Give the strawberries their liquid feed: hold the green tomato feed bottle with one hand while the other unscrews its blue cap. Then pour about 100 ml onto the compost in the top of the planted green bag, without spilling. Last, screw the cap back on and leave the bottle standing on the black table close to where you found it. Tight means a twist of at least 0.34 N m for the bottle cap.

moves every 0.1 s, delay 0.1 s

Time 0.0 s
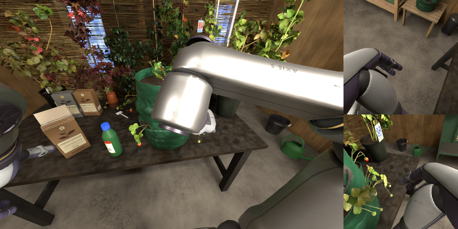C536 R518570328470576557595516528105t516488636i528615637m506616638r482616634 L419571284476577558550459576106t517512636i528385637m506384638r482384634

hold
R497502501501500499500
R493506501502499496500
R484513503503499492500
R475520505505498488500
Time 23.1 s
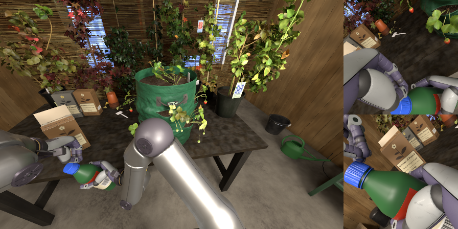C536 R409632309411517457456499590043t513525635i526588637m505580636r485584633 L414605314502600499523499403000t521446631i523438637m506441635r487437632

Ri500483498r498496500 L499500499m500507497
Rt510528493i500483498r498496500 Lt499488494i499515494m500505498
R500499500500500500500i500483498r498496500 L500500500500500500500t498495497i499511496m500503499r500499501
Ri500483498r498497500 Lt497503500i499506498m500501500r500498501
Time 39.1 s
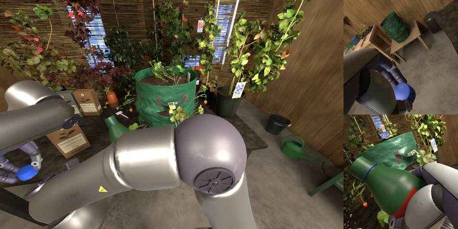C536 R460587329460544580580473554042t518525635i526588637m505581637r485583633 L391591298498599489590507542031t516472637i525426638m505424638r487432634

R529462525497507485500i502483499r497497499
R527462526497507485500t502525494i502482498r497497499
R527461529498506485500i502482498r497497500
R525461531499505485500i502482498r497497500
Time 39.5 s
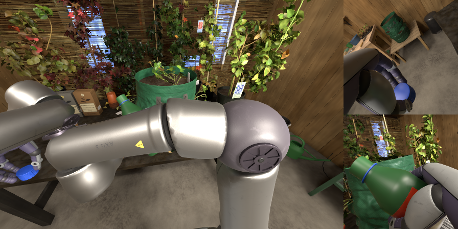C536 R472573339477553581578461548043t518525635i526589637m506581637r485583633 L391591298498599489590507542031t516472637i525426638m506424638r487432634

R523462532498505485500i502483499r497497500
R522463533498505485500i502483499r497498499
R521464534499504486500i502483499r497498499
R519465535500504486500i502482498r497497499
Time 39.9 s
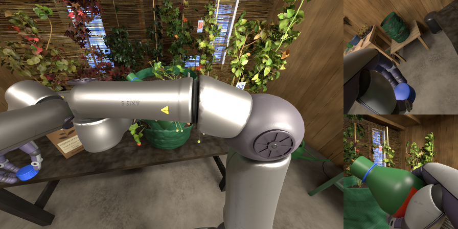C536 R484556355497559581571444543043t518525635i526589637m505581637r485584633 L391591298498599489590507542031t516472637i525426638m506424638r487432634

R519465537500504486500i502482498r497497500
R518466538499503486500t501525494i502482498r497497500
R517468539499502487500i502483499r497497500
R516471541500502486500i502483499r497497500
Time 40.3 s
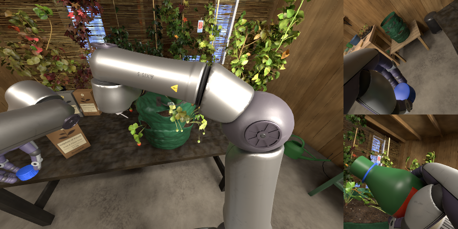C536 R491543369510559580563434541042t518525635i526588637m505581637r485583633 L391591298498599489590507542031t516472637i525426638m506424638r487432634

R516478541500502485500i502483499r497497500
R515484540499502485500i502482498r497497499
R513491536499501487500i502482498r497498499
R508496528499500490500i502482498r497498499
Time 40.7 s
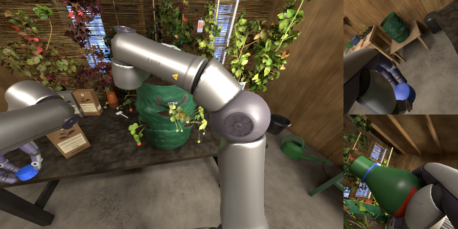C536 R499534388526556578548422540043t518525635i526588637m505581637r485583633 L391591298498599489590507542031t516472637i525426638m505424638r487432634

R506499520500500492500i502483499r497497500
R502501512500500495500t502533491i498479498m500490498r500496500
R501501505 Lt505466488m500516493
hold
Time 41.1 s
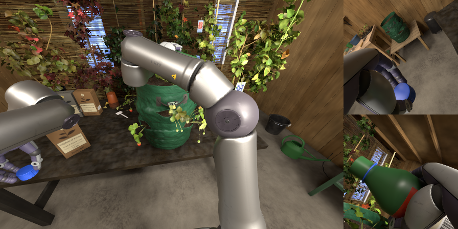C536 R502534395531554578543419539042t518525635i526588637m506580637r485583633 L391591298498599489590507542031t516472637i525426638m505424638r487432634

hold
hold
hold
hold
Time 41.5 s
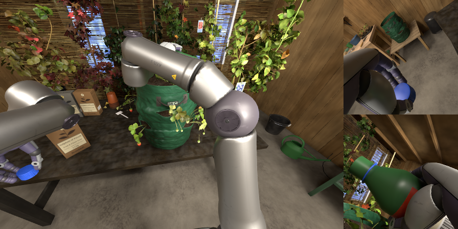C536 R502534395531554579542418539042t518525635i526588637m505580637r485583633 L391591298498599489590507542031t517473637i524426638m505425638r487432634

R500500499499500499500
hold
hold
hold
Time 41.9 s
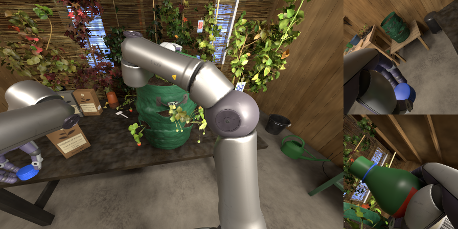C536 R502534395531554578542418539042t518525635i526588637m506580637r485583633 L391591298498599489590507542031t517473637i524426638m505425638r487432634

hold
hold
hold
hold
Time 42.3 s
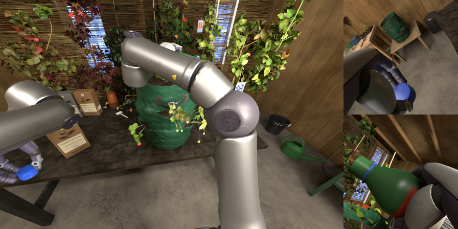C536 R502534395531554578542418539042t518525635i526588637m505580637r485583633 L391591298498599489590507542031t517473637i524426638m505425638r487432634

hold
hold
hold
Lt503465487
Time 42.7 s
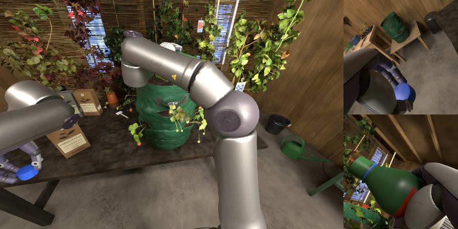C536 R502534395531554578542418539042t518525635i526588637m505580637r485583633 L391591298498599489590507542031t517473637i524426638m506425638r487432634

hold
hold
hold
hold
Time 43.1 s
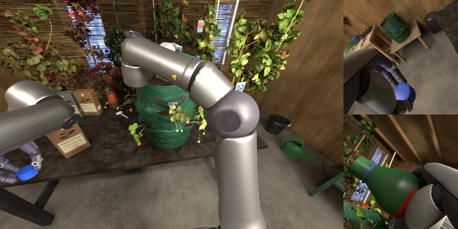C536 R502534395531554578542418539042t518525635i526588637m505580637r485583633 L391591298498599489590507542031t517473637i524426638m506425638r487432634

hold
hold
R500498499498500498500
R500497498496500496500
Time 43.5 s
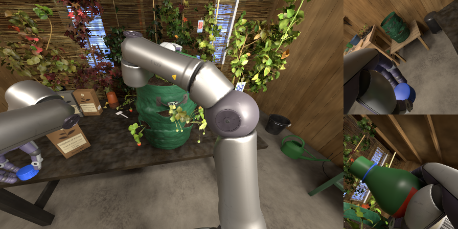C536 R502534395531554578542418540042t518525635i526588637m505580637r485583633 L391591298498599489590507542031t517473637i524426638m506425638r487432634

R500497498496500495500
R500497498496500495500
R501496497495500495500
R501496497495500494500
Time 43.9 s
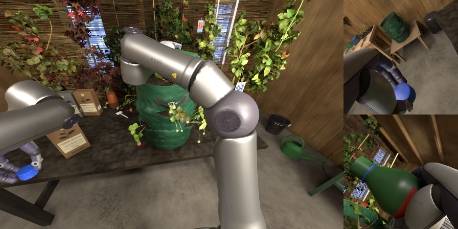C536 R502533393535556575536418545042t518525635i526588637m506580637r485583633 L391591298498599489590507542031t517473637i524426638m506425638r487432634

R501497498496500495500
R500498498496500496500
hold
hold
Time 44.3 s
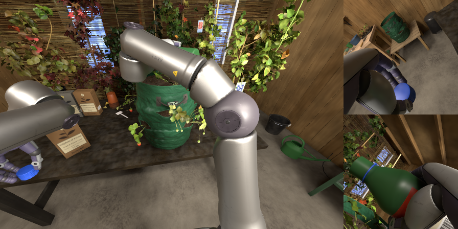C536 R502532393538558572531418549042t518525635i526588637m506580637r485583633 L391591298498599489590507542031t517473637i524426638m505425638r487432634

hold
hold
hold
hold
